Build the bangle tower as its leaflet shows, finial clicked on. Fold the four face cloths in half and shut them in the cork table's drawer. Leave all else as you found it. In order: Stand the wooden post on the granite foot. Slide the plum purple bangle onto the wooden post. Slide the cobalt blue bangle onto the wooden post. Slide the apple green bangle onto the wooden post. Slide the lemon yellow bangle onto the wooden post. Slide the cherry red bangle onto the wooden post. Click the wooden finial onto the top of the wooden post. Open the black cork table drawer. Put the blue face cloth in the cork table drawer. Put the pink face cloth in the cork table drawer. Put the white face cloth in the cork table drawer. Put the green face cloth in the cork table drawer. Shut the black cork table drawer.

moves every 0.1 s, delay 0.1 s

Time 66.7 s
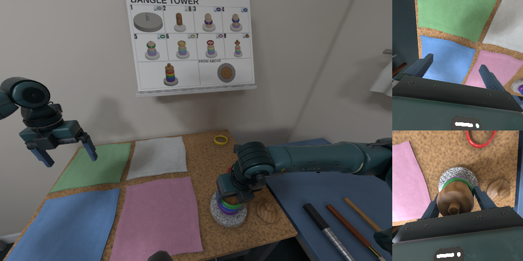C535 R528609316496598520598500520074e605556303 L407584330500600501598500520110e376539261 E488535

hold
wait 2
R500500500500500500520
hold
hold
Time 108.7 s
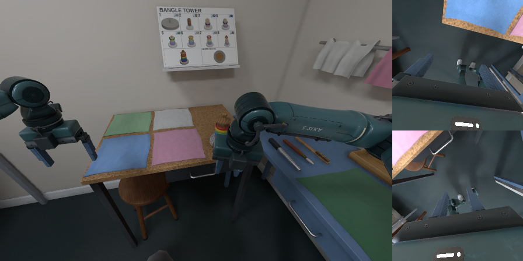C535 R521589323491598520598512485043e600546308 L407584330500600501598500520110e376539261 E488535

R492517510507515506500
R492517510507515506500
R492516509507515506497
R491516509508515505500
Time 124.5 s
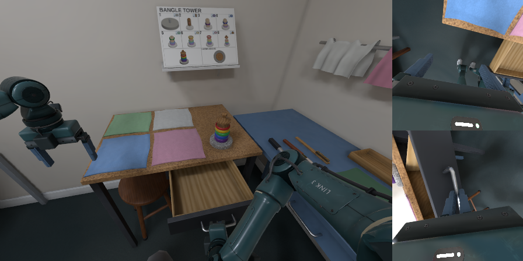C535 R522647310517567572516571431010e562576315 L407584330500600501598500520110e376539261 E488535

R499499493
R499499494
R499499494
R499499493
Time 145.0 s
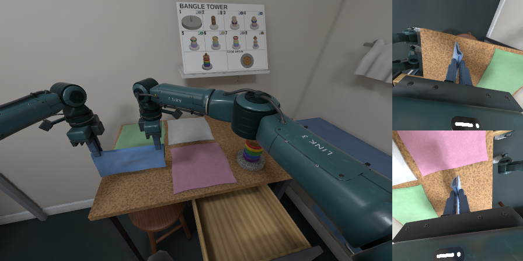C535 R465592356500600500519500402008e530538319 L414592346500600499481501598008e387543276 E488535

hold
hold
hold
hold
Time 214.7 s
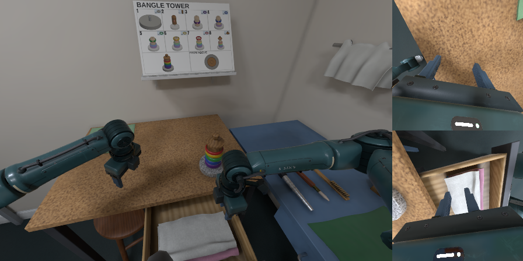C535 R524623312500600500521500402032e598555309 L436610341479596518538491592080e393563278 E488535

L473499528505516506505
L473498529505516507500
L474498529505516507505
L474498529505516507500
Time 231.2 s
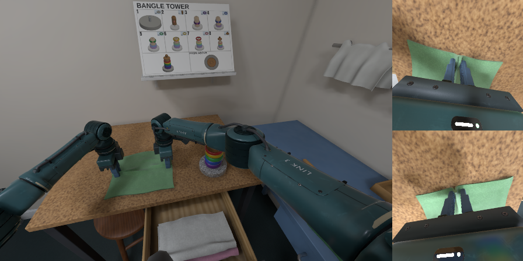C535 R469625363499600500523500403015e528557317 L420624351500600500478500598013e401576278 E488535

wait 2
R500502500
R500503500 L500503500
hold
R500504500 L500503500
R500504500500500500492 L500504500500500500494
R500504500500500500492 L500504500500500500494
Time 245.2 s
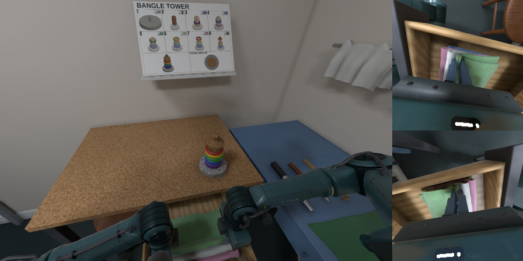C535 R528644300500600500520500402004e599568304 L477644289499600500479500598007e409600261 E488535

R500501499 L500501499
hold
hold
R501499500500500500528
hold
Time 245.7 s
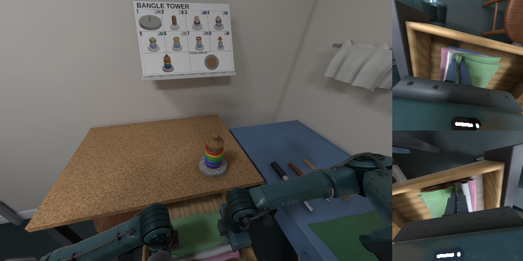C535 R528644300500600500521500402007e599568304 L477644289499600500479500598007e409600261 E488535

R500499500
hold
hold
hold
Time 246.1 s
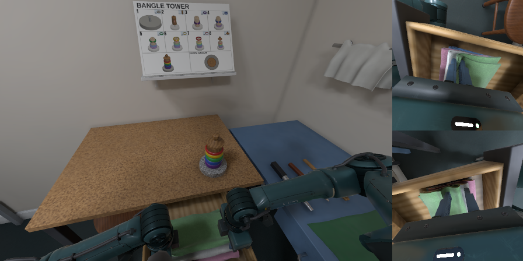C535 R528644299500600500521500402032e599568304 L477644289499600500479500598007e409600261 E488535

R500496500
R501491499
R502486500501500501500
R502484503503500501492
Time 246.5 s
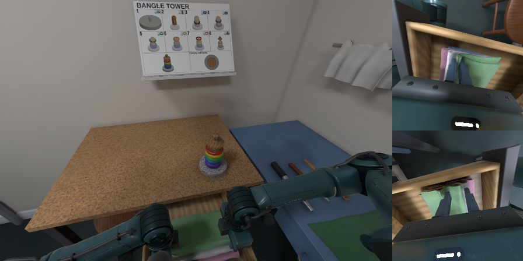C535 R528640299500600501521501402032e601566304 L477644289499600500479500598007e409600261 E488535

R500488507505500501500
R498494512507500501490
R498498514508500502500e499495502
R498499515508500502494e501497501
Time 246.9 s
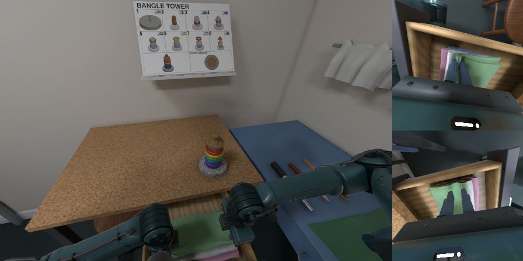C535 R528637304498599510521510403019e601564304 L477644289499600500479500598007e409600261 E488535

R497500515508500502500e500500500
R498500514508500502496
R498501514508500502500
R498502515508500502500 L500501500
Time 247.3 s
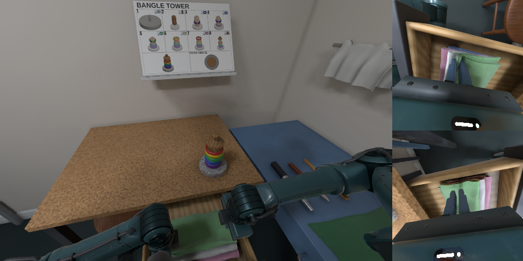C535 R527637310495597522520522405007e602564303 L477644289499600500479500598007e409600261 E488535

R497505517507500502500
R496508517506500502500
R497510513
R498510509501500500503
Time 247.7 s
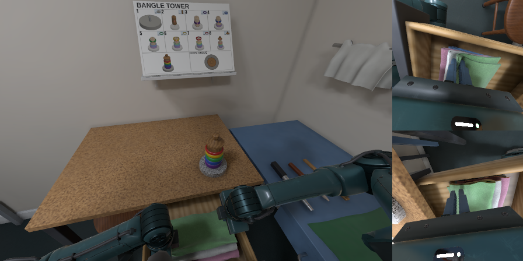C535 R526640316493595530520531407007e601566303 L477644289499600500479500598007e409600261 E488535

R498508506500500500503
R499506504500500500496
R499503503
hold
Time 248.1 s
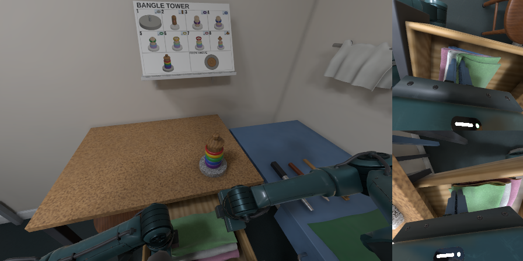C535 R525642318493595530519530407002e600567304 L477644289499600500479500598007e409600261 E488535

hold
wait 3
R500502499
R499503499
R499504499501500500500
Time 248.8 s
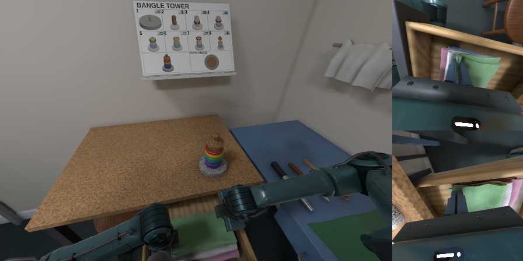C535 R525643318493595530519530407002e600567304 L477644289499600500479500598007e409600261 E488535

R499503500
R499503499
R499504499
R499504500
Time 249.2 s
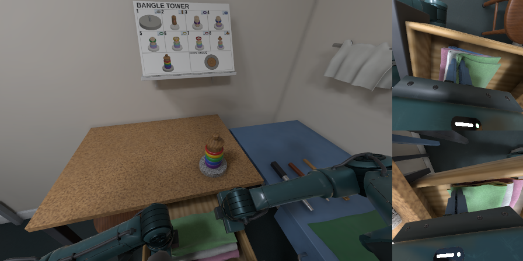C535 R524644318493595531520531407002e599568304 L477644289499600500479500598007e409600261 E488535

R499504500
R500503500
R500499500 L500500500
hold
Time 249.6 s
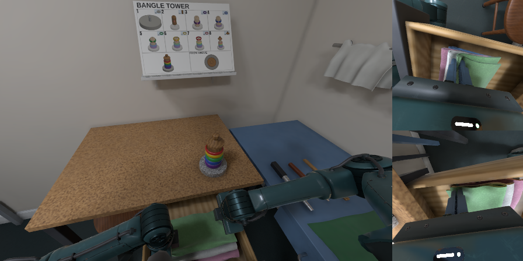C535 R524645318493595531519531407002e599569304 L477644289499600500479500598007e409600261 E488535

hold
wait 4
R499501501
hold
R498501502
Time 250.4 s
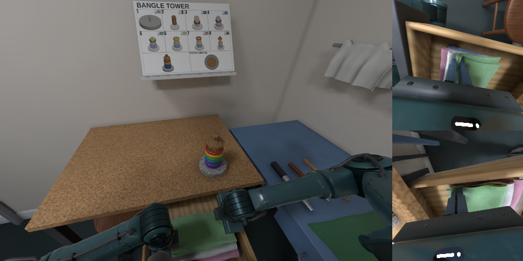C535 R524645318493595531519531407002e599569304 L477644289499600500479500598007e409600261 E488535

R498501503
R497501503
R497500503
R498500503
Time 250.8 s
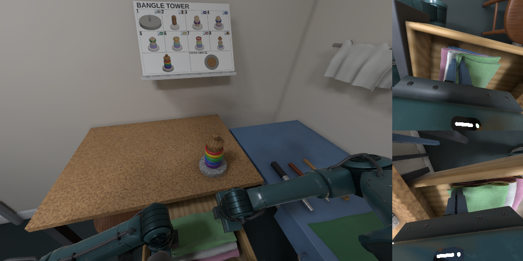C535 R523645319493595531520531407002e598569305 L477644289499600500479500598007e409600261 E488535

R498500503
R498501502
R498501502
hold
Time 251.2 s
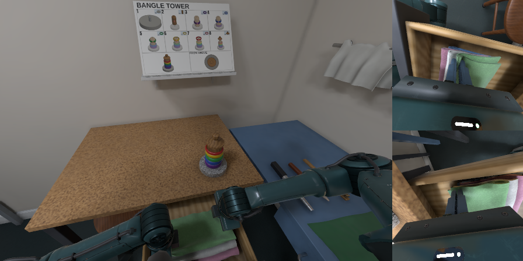C535 R522645320493595531519531407003e597569305 L477644289499600500479500598007e409600261 E488535

R499500501
R499500501
R499500501
hold
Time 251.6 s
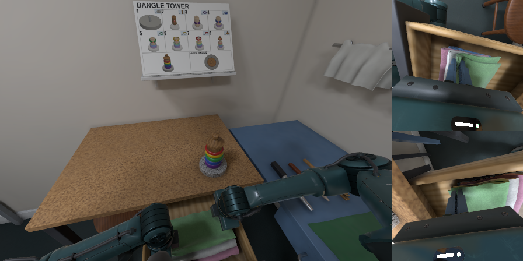C535 R522645321493595531519531407003e597569305 L477644289499600500479500598007e409600261 E488535

hold
R500499500
R500498500
R500498500
hold
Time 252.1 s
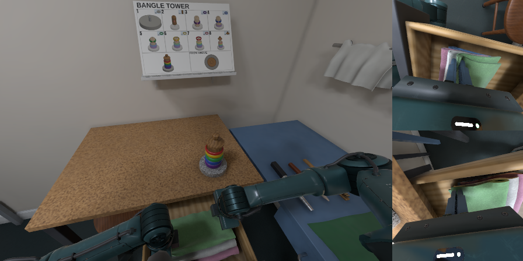C535 R522645321493595531519531407002e597569305 L477644289499600500479500598007e409600261 E488535

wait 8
R499500501
R499500502
R499500502
R499500502
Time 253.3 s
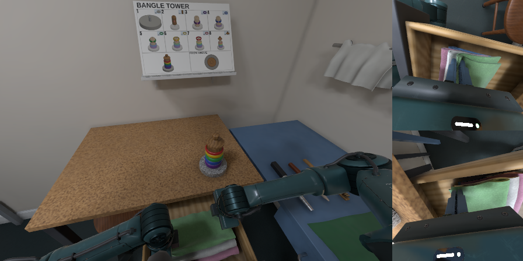C535 R522645321493595531519531407002e597569306 L477644289499600500479500598007e409600261 E488535

R498500502
R498500502
R499500502
R499501502
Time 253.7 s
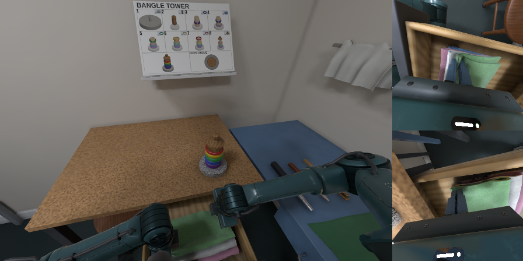C535 R521645322493595531520531407002e596569306 L477644289499600500479500598007e409600261 E488535

R499501502
hold
hold
hold
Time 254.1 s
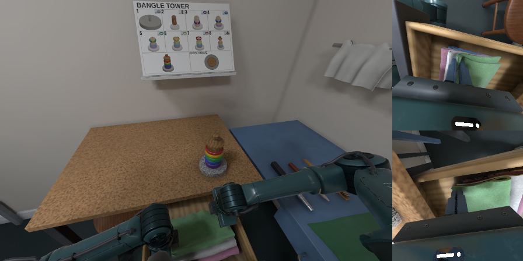C535 R521645323493595531519531407002e596569306 L477644289499600500479500598007e409600261 E488535

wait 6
R500500501
hold
R499500502
R499500502
R499500502
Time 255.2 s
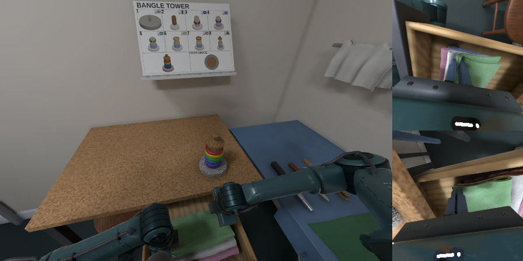C535 R521645323493595531519531407002e595569306 L477644289499600500479500598007e409600261 E488535

R499500502
R499500502
R499500502
R499500502
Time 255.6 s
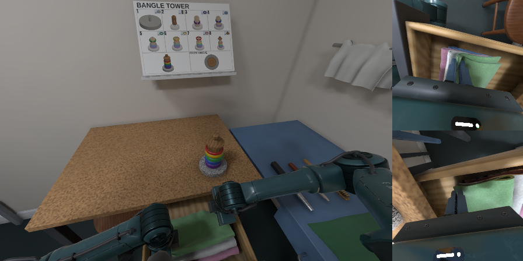C535 R520645324493595531519531407002e595569307 L477644289499600500479500598007e409600261 E488535

R499500502
R499500502
R499500502
hold
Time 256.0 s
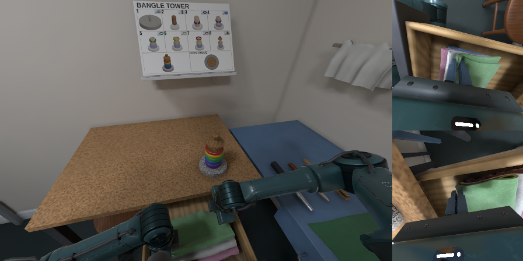C535 R520645325493595531519531407002e595569307 L477644289499600500479500598007e409600261 E488535

R499500501
hold
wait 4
R500495499
R501490498
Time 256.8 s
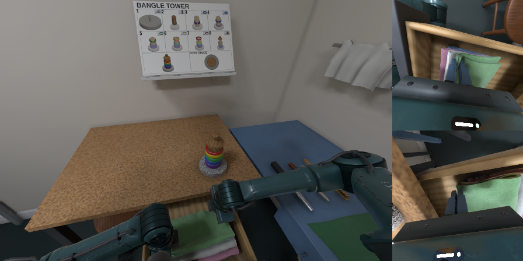C535 R520644325493595531520531407002e595569307 L477644289499600500479500598007e409600261 E488535

R504486494
R507485489
R508485485
R508486484
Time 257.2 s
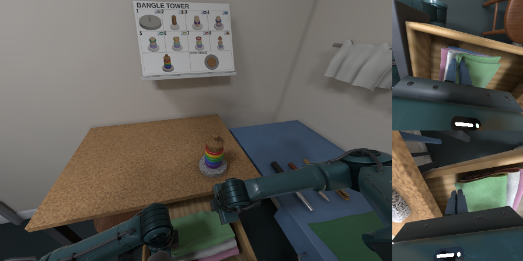C535 R522638321493595531520531407002e598566306 L477644289499600500479500598007e409600261 E488535

R508488486
R507490489
R504493492
R503496494
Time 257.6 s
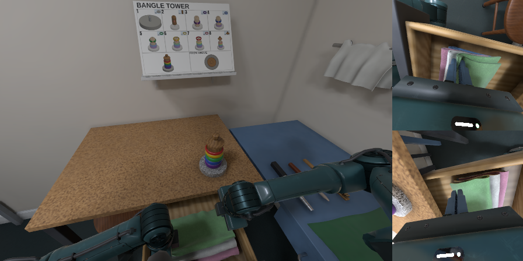C535 R524633316493595531520532407002e601564304 L477644289499600500479500598007e409600261 E488535

R502498497
hold
hold
L500499500500500500525
hold
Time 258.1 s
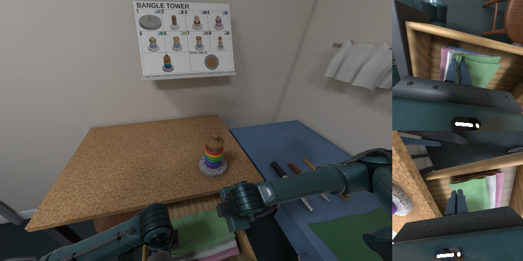C535 R525633315493595531519531407002e602564303 L477644289499600500479500598010e409600261 E488535

L500499500
hold
hold
hold
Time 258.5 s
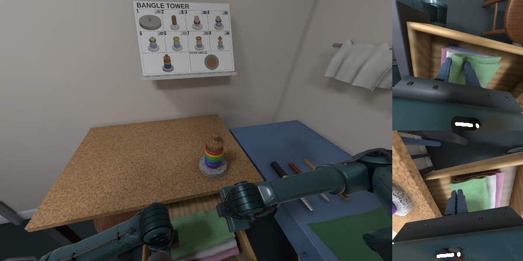C535 R525633315493595531519531407002e602564303 L477643289499600500479500598032e409600261 E488535

R500498500500500500507 L501495498e503503497
R500495500500500500513 L501488496e504505496
R500491500 L500481496e505505497
R500489500500500500505 L498476498e504503500
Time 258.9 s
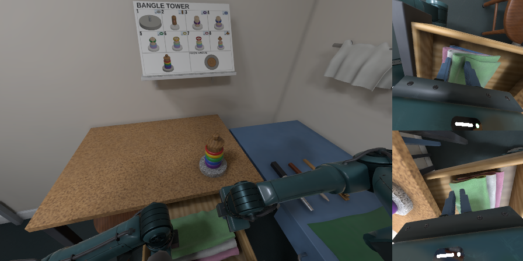C535 R525632315493595531519531407015e602563304 L477640288499600500479500598032e410602260 E488535

R500489500 L495474501
R500491500500500499503 L490476504
R500492500501501498500 L484480507
R500493500 L479484508
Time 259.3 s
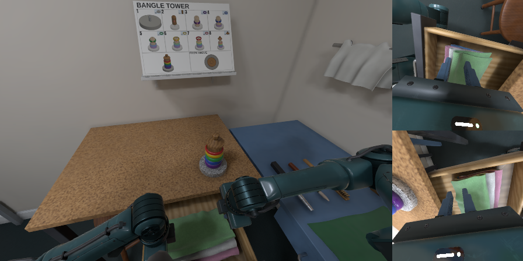C535 R525627315494595531520531407023e602562304 L474629289499600500479500598032e408600261 E488535

R500494500501501498500 L476487508
R501495500501501498503 L476488509
R501496499501500498500 L475489509
R501496500501501498500 L475490509e478483498
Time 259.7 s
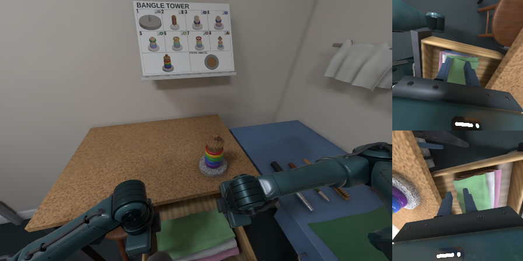C535 R525625315497595532519532407026e601561306 L464624292499600500479500598032e401596260 E488535

R501495500501501498500 L475491509e474477500
R501495500501501498503 L475491509e474475500
R500496499501501498500 L475491508e478480496
R500496499501501498500 L475490509
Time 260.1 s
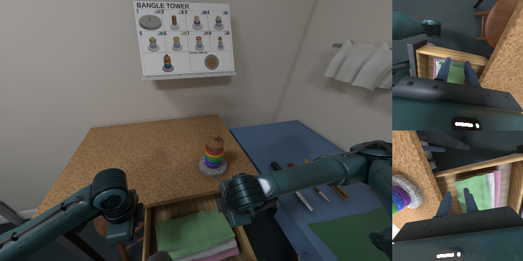C535 R526623315500594534519533408029e599561307 L454620296499600500480500598032e391586259 E488535

R501496499501501497500 L475491509
R501496500501501497503 L475491509e483484493
R500496500e495495505 L475491508e484483493
R501496500501500498500e496495504 L475490508
